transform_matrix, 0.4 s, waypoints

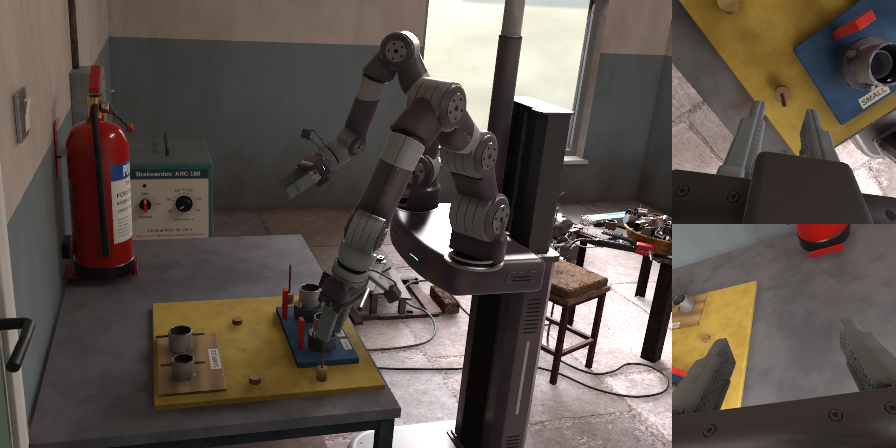R 402 -242 233, 83 20 -52, 13 -98 -17, 94. L 417 333 126, 20 -20 -96, -71 -71 0, 35. Base. Camera 740 1513 760, -25 -91 -33, -97 25 5
right matrix: 0.544 0.128 0.829 0.402 -0.073 -0.977 0.199 -0.242 0.836 -0.169 -0.523 0.233; gripper: 0.094
left matrix: 0.679 -0.708 0.197 0.417 -0.679 -0.707 -0.201 0.333 0.281 0.003 -0.960 0.126; gripper: 0.035
base: 0.000 0.000 0.000

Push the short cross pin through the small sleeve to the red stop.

right matrix: 0.544 0.128 0.829 0.402 -0.073 -0.977 0.199 -0.242 0.836 -0.169 -0.522 0.233
left matrix: 0.674 -0.713 0.191 0.423 -0.686 -0.701 -0.193 0.326 0.272 -0.001 -0.962 0.095
